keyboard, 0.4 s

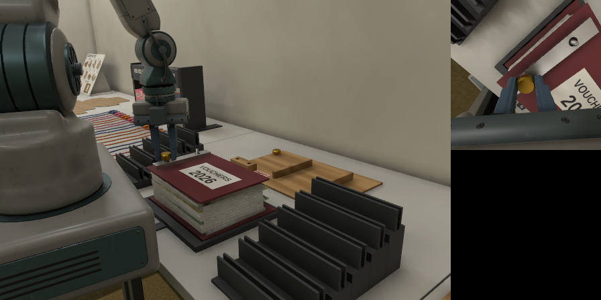R -143 248 744, 0 100 -1, 100 0 -2, 24. Base. Camera 364, -1 31 95, 100 5 0

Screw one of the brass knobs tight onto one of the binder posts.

> e19 x24
